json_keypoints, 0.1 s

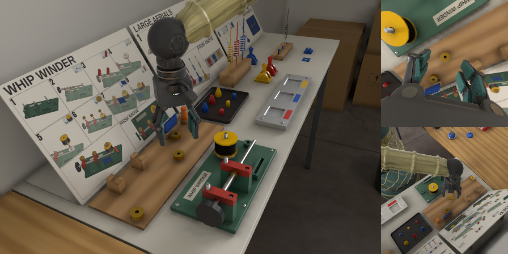R 878 66 88, 0 0 -100, 76 64 0, 70. Camera 557 653 537, 36 -75 -55, -91 -40 -5
{"arm": {"points": [878.0, 65.1, 208.1, 843.7, 36.8, 88.0, 912.3, 94.6, 88.2]}}

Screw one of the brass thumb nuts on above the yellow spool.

{"arm": {"points": [878.0, 65.9, 202.9, 843.8, 37.5, 82.7, 912.5, 95.2, 83.0]}}
